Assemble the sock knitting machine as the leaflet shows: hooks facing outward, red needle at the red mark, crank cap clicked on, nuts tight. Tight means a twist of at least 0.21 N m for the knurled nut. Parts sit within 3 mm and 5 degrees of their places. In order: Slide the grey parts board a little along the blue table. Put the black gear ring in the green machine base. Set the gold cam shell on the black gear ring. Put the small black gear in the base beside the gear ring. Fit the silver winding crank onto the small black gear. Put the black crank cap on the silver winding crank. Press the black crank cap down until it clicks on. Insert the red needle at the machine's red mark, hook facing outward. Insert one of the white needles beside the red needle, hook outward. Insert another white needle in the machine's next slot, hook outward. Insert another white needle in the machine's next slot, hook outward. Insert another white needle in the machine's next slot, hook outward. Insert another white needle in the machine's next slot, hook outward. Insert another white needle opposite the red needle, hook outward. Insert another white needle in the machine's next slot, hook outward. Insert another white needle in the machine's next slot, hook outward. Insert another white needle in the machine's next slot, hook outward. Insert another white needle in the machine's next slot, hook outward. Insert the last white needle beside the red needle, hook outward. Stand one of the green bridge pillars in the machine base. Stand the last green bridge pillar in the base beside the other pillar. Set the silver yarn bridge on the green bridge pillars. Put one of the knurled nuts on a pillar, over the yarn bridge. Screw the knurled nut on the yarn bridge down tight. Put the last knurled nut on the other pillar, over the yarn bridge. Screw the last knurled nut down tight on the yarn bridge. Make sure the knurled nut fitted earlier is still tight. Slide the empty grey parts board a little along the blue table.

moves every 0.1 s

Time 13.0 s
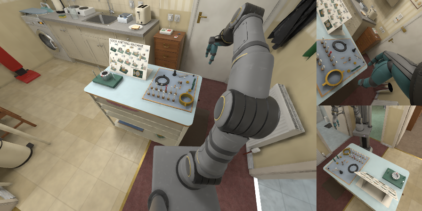C554 R565573378500600500501500600032t512509605i513570606m505536562e547547280

B497560445
B497556449
B496552452
B496548455
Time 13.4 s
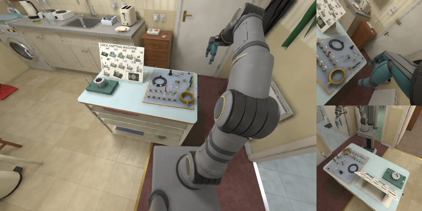C554 R565573378500600500501500600032t512509605i513570606m505536562e546547280

B496544459
B497540464
B497535468
B497531472
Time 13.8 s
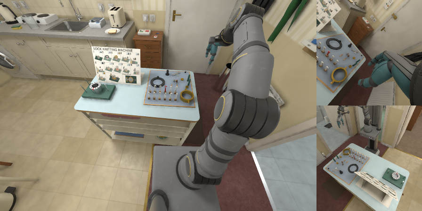C554 R565573378500600500501500600032t512509605i513570606m505536562e545547280

B498526477
B498521481
B498515486
B499510491
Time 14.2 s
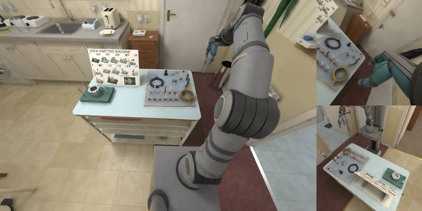C554 R565573378500600500501500600032t512509605i513570606m505536562e545547280

B500505495
hold
hold
hold
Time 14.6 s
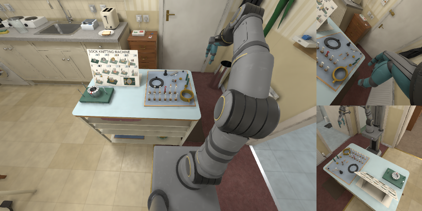C554 R565573378500600500501500600032t512509605i513570606m505536562e544547280

hold
hold
B501503500
B504511500
B508521499
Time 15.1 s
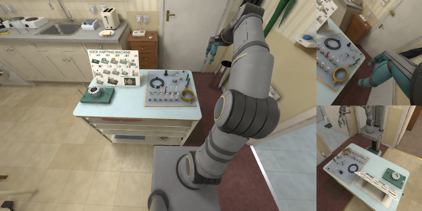C554 R565573378500600500501500600032t512509605i513570606m505536562e544547280

B512530499
B516539499
B519547499
B521554499
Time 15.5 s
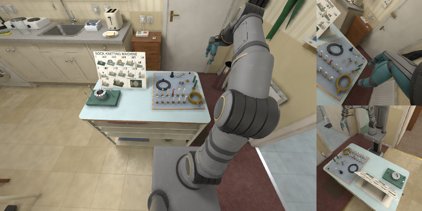C554 R565573378500600500501500600032t512509605i513570606m505536562e546547279

B523559499
B525563499
B526565498
B526566498
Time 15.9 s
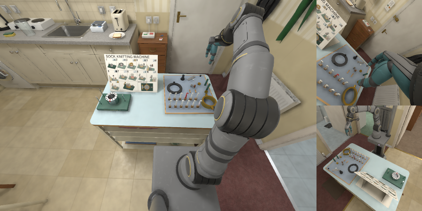C554 R565573378500600500501500600032t512509605i513570606m505536562e547547278

B525565499
B524562499
B522557499
B520551499
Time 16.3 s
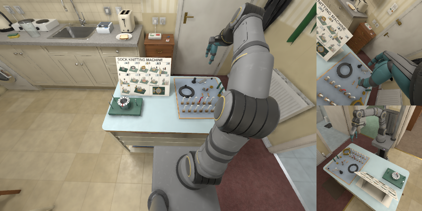C554 R565573378500600500501500600032t512509605i513570606m505536562e547547278

B518544499
B515536499
B511527499
B506517499
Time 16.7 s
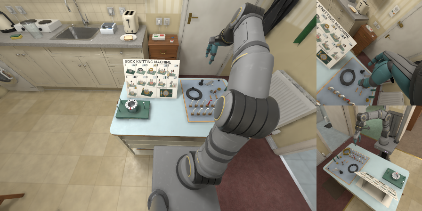C554 R565573378500600500501500600032t512509605i513570606m505536562e545547279

B502508500
hold
hold
hold
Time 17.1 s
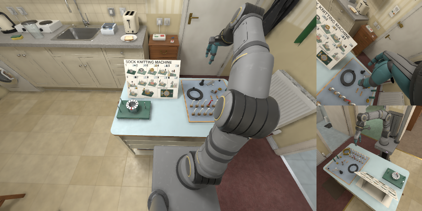C554 R565573378500600500501500600032t512509605i513570606m505536562e544547280

hold
R508507503
R516516506
R530531511
R540543515
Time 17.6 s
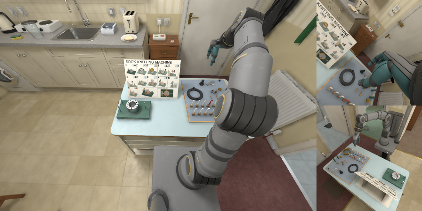C554 R569578379500600500501500600032t512509605i513570606m505536562e545547282

R549552518
R554557520
R555559520
R555561520
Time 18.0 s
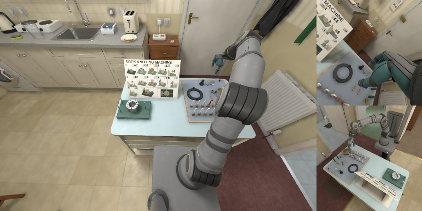C554 R585595385500600500501500600032t512509605i513570606m505536562e550552291

R552564519
R549566518
R544570516
R538573514501499500500
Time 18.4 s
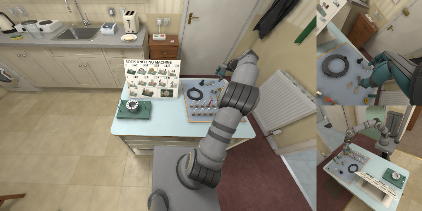C554 R601616391500600499501501600032t512509605i513570606m505536562e559561302

R533576512
R527579510
R520580507
R515580505
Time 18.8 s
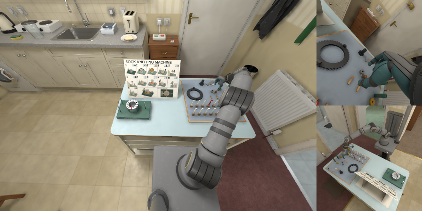C554 R611642394499600500500500600032t512509605i513570606m505536562e569574309

R508571503
R504558502
R501536501
R500518500
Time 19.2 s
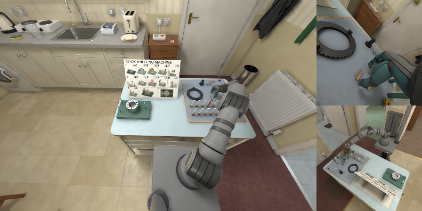C554 R613662395500600500500500600032t512509605i513570606m505536562e573584312

hold
R500501500
hold
hold
R501505500
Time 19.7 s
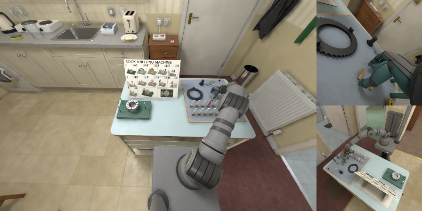C554 R613664395500600500500500600032t512509605i513570606m505536562e574584312

R501511500
R501515500
R500515500
R500510500
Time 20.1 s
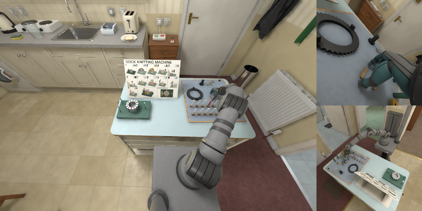C554 R613668395500600500500500600032t512509605i513570606m505536562e575587312

hold
hold
hold
Rt500505500i500495500
Rt500510500i500489500
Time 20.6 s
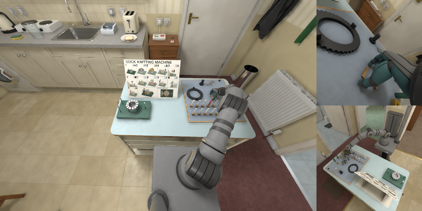C554 R613669395500600500500500600032t512509605i512570606m505536562e575587313

Rt501506499i501494499
Rt502519496i502483496m500500498
Rt503529492i504474492m500500497
Rt502528491i503473491
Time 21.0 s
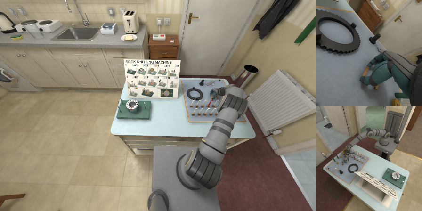C554 R613669395500600500500500600018t513518604i514561605m505537561e575587313

Rt502528491i502473491m500500497
hold
R500500496t503527491i505474491m500500497
R500500489500500499500t503523493i504477493
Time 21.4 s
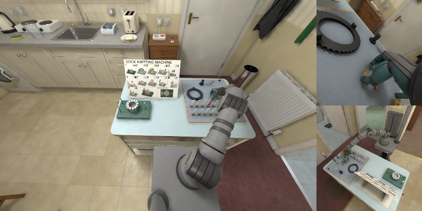C554 R613669395500600500500500600017t512519604i512561605m505537557e575587313

R500500482t502519495i503481495m500500497
R500500476t502514496i502481495e501481490
R500500472t502511497i503481496m500500498
R500500472i502482496m500501498
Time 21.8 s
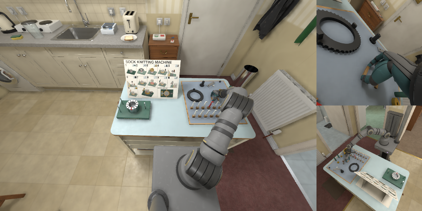C554 R613669389501600501500499600017t513521604i513564605m505537555e575582309

R500500472t501512497i502480496
R500500472t501516495i503475493
R500500472t502518495i504473492
R500500472
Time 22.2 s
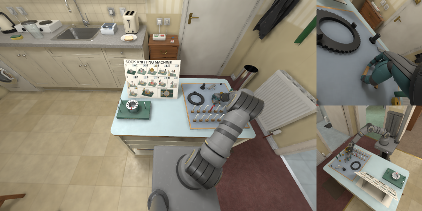C554 R613669381501600501500499600017t512521604i513564605m505538553e577576304

R500500472i503475493
R500500472
R499500473
R499500475
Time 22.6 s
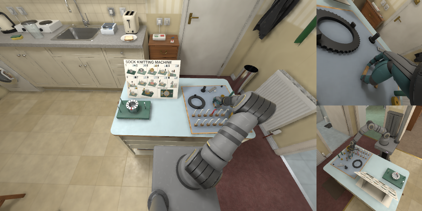C554 R613669373501600501500499600017t513521604i514564605m505538553e579572299

R499500481
R500500488
Rt502517495i501476493
hold
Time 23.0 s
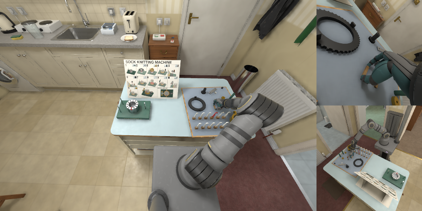C554 R612669369501600501500499600017t513521604i514564605m505538553e579570296

hold
R501500497t502516496i502477494
Rt502512497i502483496
Rt501504499i501494499
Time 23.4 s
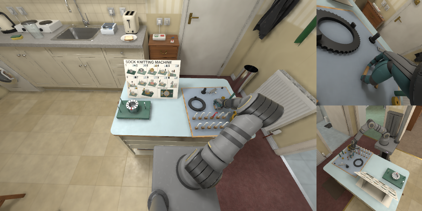C554 R612669368500600500499500600017t512521604i513564605m505538553e579570296

Rt500499500i501500500
Rt500498500i500501500
Rt500497500
Rt500497500i499500500
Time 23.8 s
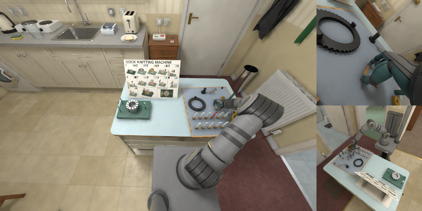C554 R613669368500600500500500600020t512520604i513568605m505538553e579570296

Rt500492500i500503500m500500501
Rt500491501i500504500m500499505
R501500500i500504500m500500505
Rm500500505
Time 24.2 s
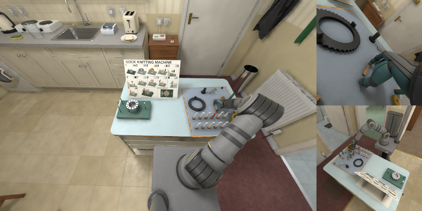C554 R613669368501600500500500600030t512511605i513572605m505537557e579570296

Rt501498500m500500505
Ri500498500
R500499500t501498500i500497500
R500493500t500498500i500497500
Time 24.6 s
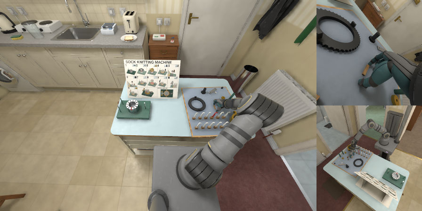C554 R613669368501600500500500600032t513509605i513571605m505537562e579570296

R500487500t500503500i500497500
R500483500t499500500i500499500
R499484500
R499489500t500499500
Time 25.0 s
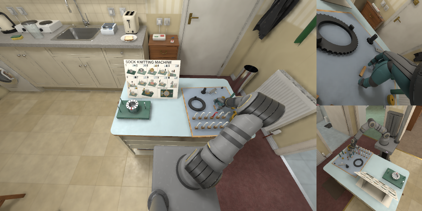C554 R613665368501600500500500600031t513510605i513569605m505537562e577567296

hold
hold
R500499501
hold
hold
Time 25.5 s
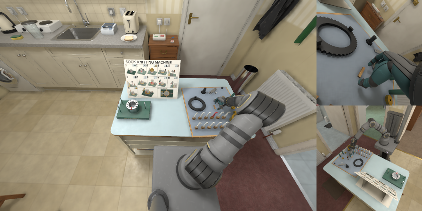C554 R613663368501600500500500600031t513509605i513569605m505537562e577567295

R492498506497500499500t500505500i500495500
R482497514493499497500t500511500i500489500
R467494526487499494500t500512500i500488500
R454492536482499491500t500507499i500493499
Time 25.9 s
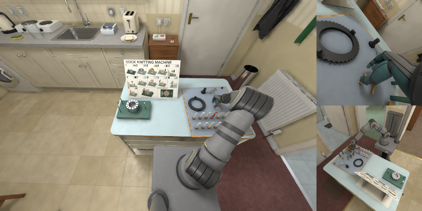C554 R606662373504600491499509600016t513519605i513559606m505537562e571566300

R444489544479499488500t500500499i500498500
R439488547477498486500t500500499i500498500
R440489546478499486500t501511498i502488497m500500499
R445492542480499487500t500500501i500499500m500500501
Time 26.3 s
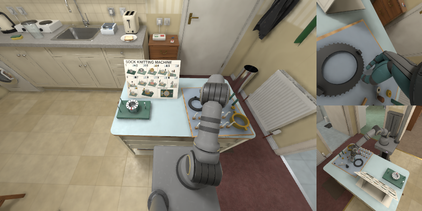C554 R588659386517593467500533594007t513525603i514551604m505537562e551571314

R459500531485500490500t500501501i500498500m500500501
R473508519490500493500t500497501i499506501
R487509509t500499500
R495506504
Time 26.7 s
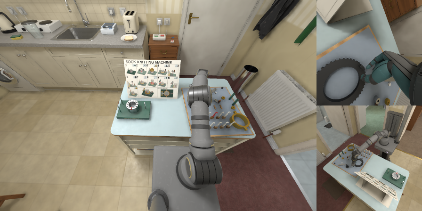C554 R580660393524587457503544590012t513522604i513556605m505537563e543582321

hold
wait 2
R500500499
hold
hold
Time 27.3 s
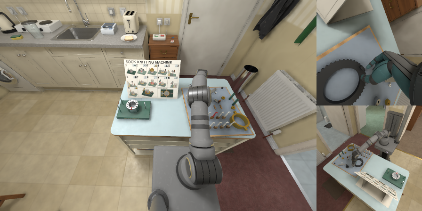C554 R579661393524587457503544590012t513522604i513557605m505537563e542582321

hold
R500504502
R500508504
R500512504
R500514503
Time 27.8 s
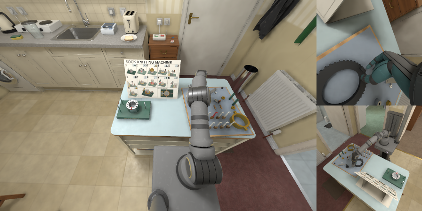C554 R579663394524587457503544590012t513522604i513557605m505537563e543584322

R500515501
R501514500
R501510500
hold
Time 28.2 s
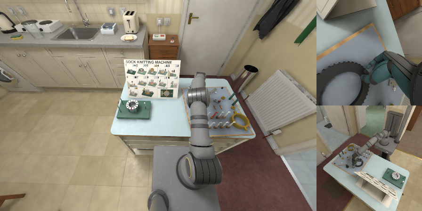C554 R579667394524587457503544590012t513522604i513557605m505537563e543586323

hold
R500501499499500500500
Ri499501501
hold
hold
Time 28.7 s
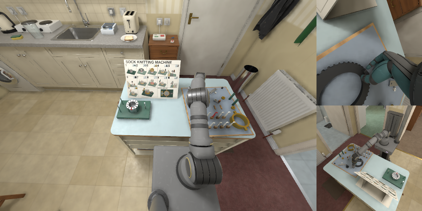C554 R579667394525587457503544590012t513522604i512555605m505537563e543587323

Rt500505500i500497500
Rt500504500i501496500
Rt500504500i501496500
R501500500t500504500i501496500
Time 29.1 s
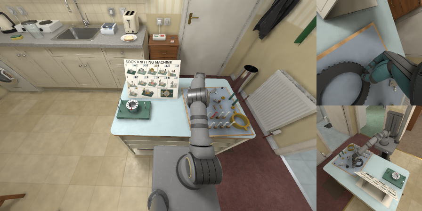C554 R579668394524587457503544590006t513525604i513551605m505537563e543587323

Rt499500500i499500500
Rt500504499i500496499m500500499
Rt501509497i501492497m500500497
Rt501512496i502489496
R500495500m500500497
R500486500t501511497m500500497
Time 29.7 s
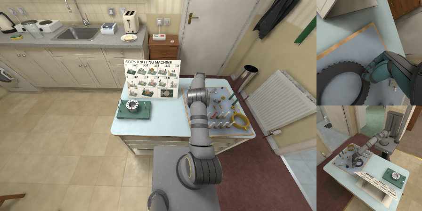C554 R579668394524587457503544590003t513527604i513550605m505537560e543587323

R497477499500499500500i502490497
R492470498500497500500m500500497
R481468495500494500500e485477489
R467468493500490500500
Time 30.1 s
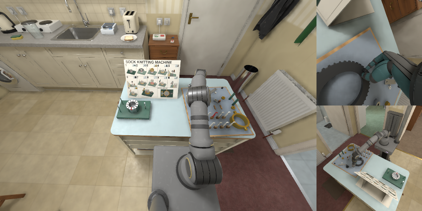C554 R577660394526587458500544590003t514528604i514550605m505537556e541582321

R453470489500486500500t500510497i501489496m500500498
R440474486499482500500
R430478484499480500500
R424483483499478500500m500501498
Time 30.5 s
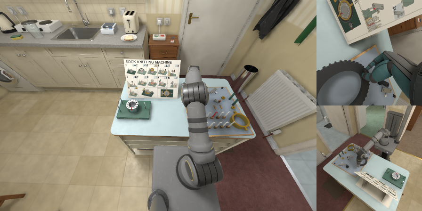C554 R560651390533587463484543589003t514528604i513550605m506537554e532571314

R421486482499477500500
R421487482499476500500
R421487481499476500500
R421488481499476500500
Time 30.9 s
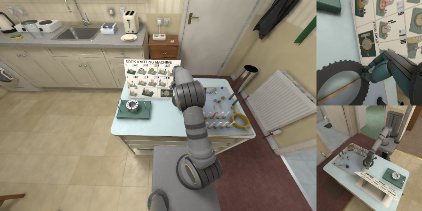C554 R534646385542587473462544581004t514528604i513550605m506538553e525564305

R421488481499476501500
R421488481499476501500
R421488482500476501500e480497485
R421488482500476500500
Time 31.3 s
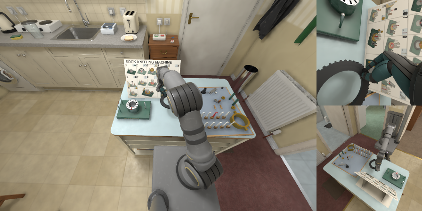C554 R508643379547587485441544568004t514528604i513550605m506538553e519561300

R421488481500476500500
R422488481499476500500
R422488481500476500500
R422488482500476500500
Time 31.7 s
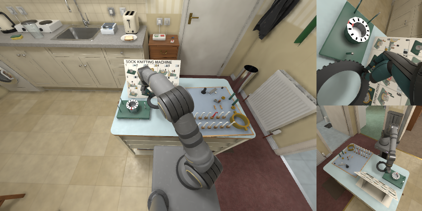C554 R483639374550587498425544549004t514528604i513550605m506538553e512562297

R422489481500476500500
R423490481499476501500
R427493482499477501500t499510497i502489496
R433498484500479501500
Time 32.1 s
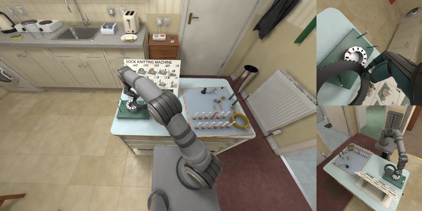C554 R457636368548587511415544527004t514528604i513550605m506538553e505569298

R443506486500482500500
R454513489500486500500
R468519492500490500500
R480522495500494501500
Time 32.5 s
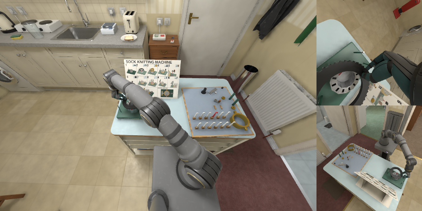C554 R440639365546587520411544512004t513528604i513550605m506538553e498579300

R491519497500496501500
R497512499
hold
hold
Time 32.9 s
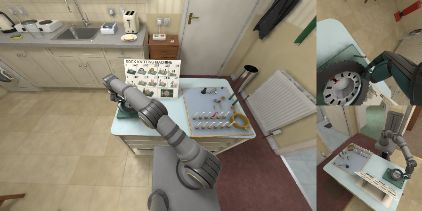C554 R437644364544587521410544509004t513528604i513550605m506538553e496582301

hold
hold
R501499500
hold
